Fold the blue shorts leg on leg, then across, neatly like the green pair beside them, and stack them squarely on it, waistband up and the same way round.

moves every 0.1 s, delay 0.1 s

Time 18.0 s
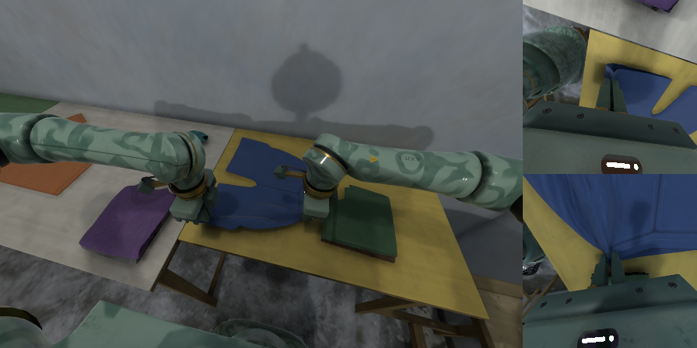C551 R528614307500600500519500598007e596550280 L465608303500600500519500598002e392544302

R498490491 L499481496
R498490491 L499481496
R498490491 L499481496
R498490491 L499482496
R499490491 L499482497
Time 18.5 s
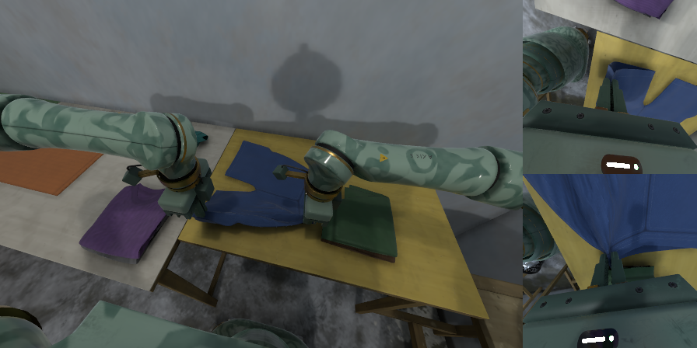C551 R527608302500600500519500598007e597548279 L464598301500600500519500598002e392537302

R499490492 L500483497
R499490493 L500485497
R498491493 L499486497
R498492493 L499487498
R499493494 L499488498
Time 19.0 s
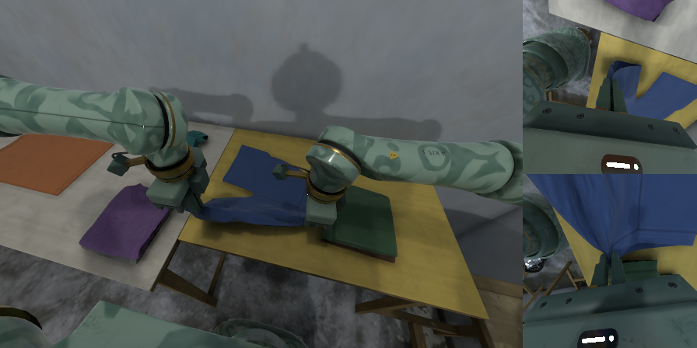C551 R526603298500600500519500598007e597545280 L464590300500600500519500598002e391532301

R500494495 L500489499
R500494496 L500491498
L500495499
hold
R500500499
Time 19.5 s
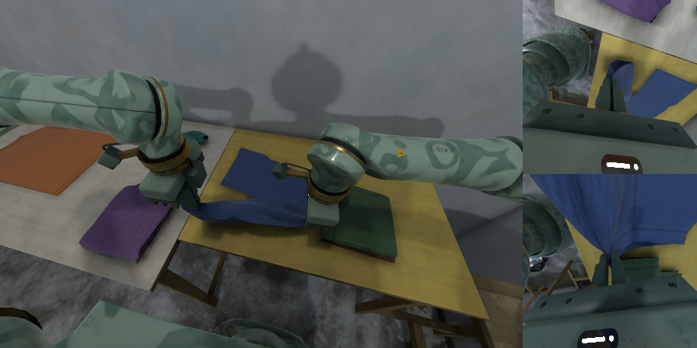C551 R526601296500600500519500598007e597543280 L464585299500600500519500598002e391529301

hold
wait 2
R501499501 L501497503
R501498503 L502495508500501501500
R502497505500501500500 L503494511
R502497505 L503494511
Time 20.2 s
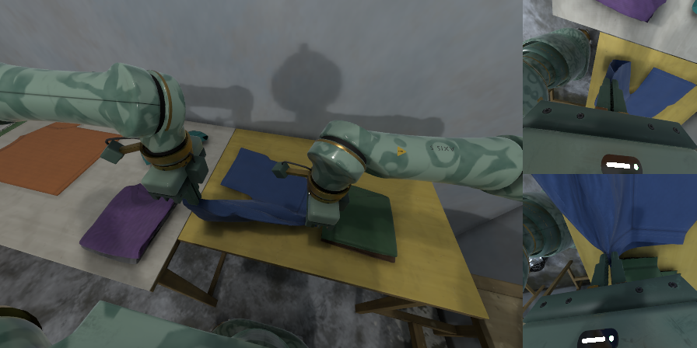C551 R526600297500600500519500598007e597543280 L465584302499600500520500598002e392528301

R503497505 L503494512
R503497506500501499500 L504494514501501499500
R503498507 L505494515
R503498507500501500500 L504494516500501500500
R503497508 L505494518
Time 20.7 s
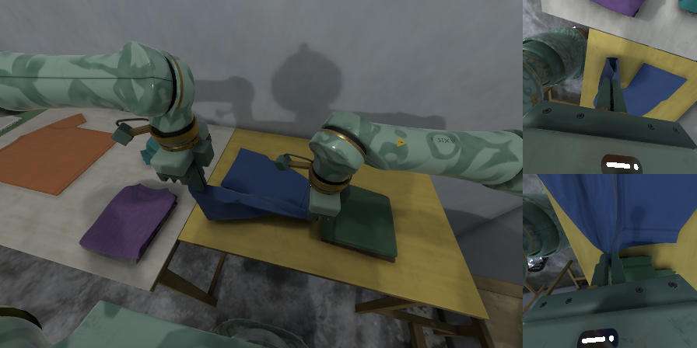C551 R528599301500600499521501598007e598542280 L467581309500600500521500598002e394527302

R504497508500501500500 L506494519500501500500
R504498509 L506495520
R504498509499501500500 L506496521500501500500
R504498510498502500500 L506497522500502500500
R505498511498502501500 L506497523500502500500
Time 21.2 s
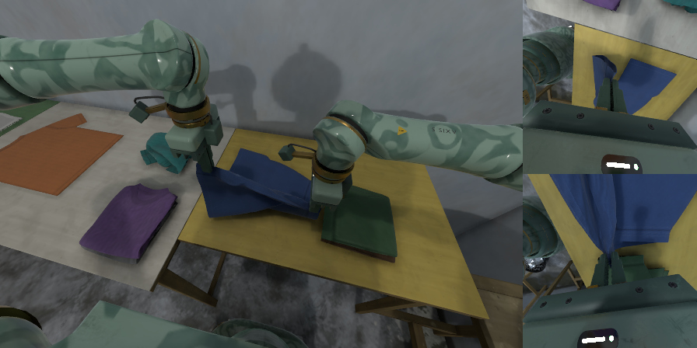C551 R530598306500600498523502597007e598541280 L470579320500600499522501597002e398526305

R504498511497501501500 L507497524499501500500
R504498511497501501500 L507498525499501501500
R504499512497501500500 L507499525499501501500
R504500512496501500500 L507501525499501500500
R504502513496501500500 L507504525498501500500
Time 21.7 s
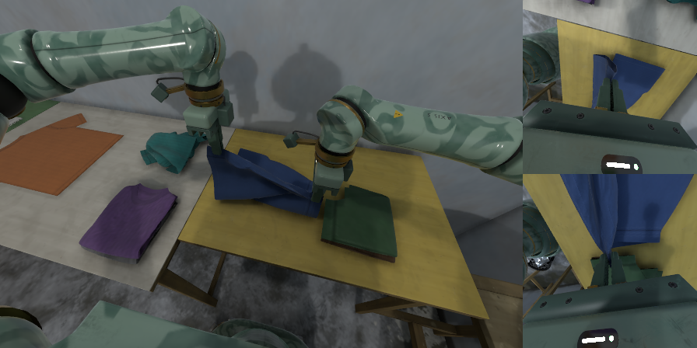C551 R532598312498600492525508596007e597540280 L474579333499600496525504597002e405527309

R504503513496501501500 L507508525498501500500
R505505513496501501500 L508512525499501500500
R504506513496501501500 L508514525499501501500
R503506513496501501500 L507514523498501501500
R503506512496501500500 L506515521
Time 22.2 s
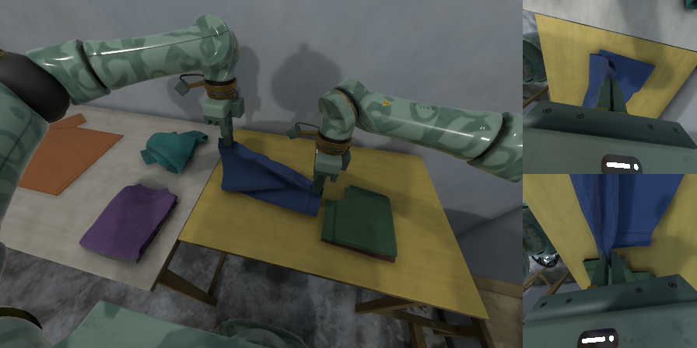C551 R534600319496599484527516595007e594540282 L478585346498600492527509596002e415531313

R503507511496501500500 L506516520499501500500
R503508510496501501500 L505517519498501500500
R504509509497501501500 L505519518498501500500
R503509509497501500500 L505519516499501500500
R502508508497501500500 L505519514499501500500
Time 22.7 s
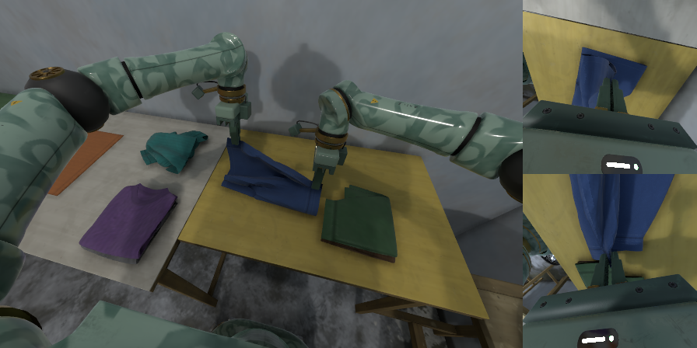C551 R536605325495597477528524593007e589542284 L481594356497599487528513595002e425537316

R502508507497500500500 L504519513
R502508506497500501500 L503518511
R502508505497501501500 L503517510
R501508504498501500500 L503516508
R501508504498500500500 L503515507500501500500
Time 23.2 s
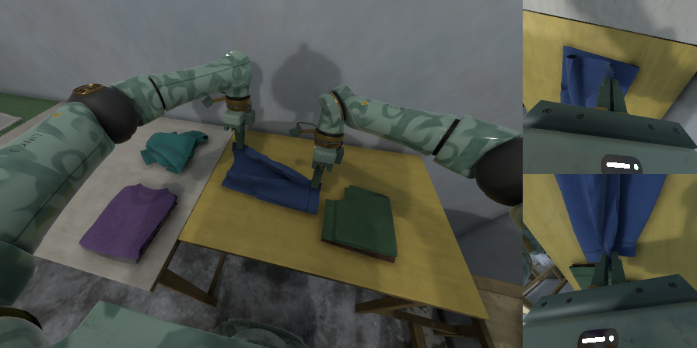C551 R537609328493595471529530591007e584544286 L483604363497599486529514595002e434544317

R501507503498500500500 L501514506
R501506503498500500500 L502513505
R501506502 L501512505
R501505502499500500500 L501512504
R501505501499500500500 L501511503
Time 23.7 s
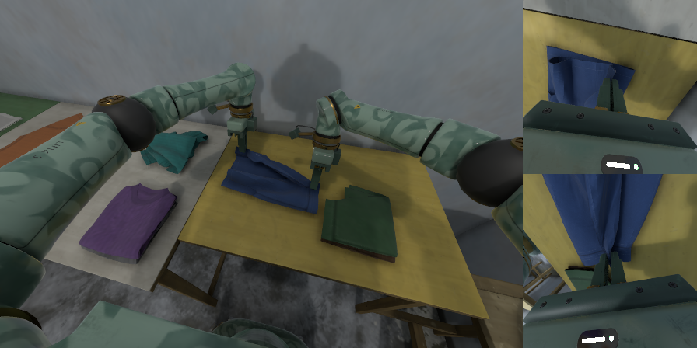C551 R537613330493594468529533590007e580546287 L483612366497599486530514594002e440548317

R500505501499500500500 L501509502
R500503500499500500500 L500505501
hold
hold
hold
hold
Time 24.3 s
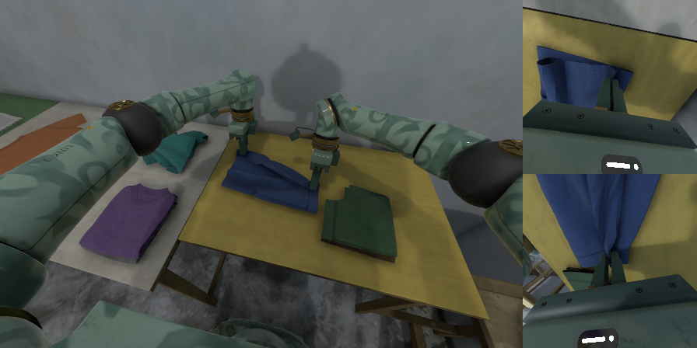C551 R537615330493594466529534589007e578548288 L484615366497599486530514594002e443550316

hold
hold
L500498499
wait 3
R500499499501500500505 L499500500500500500510
R500499499502500500514 L500500500501500500520
R500500499504500500500
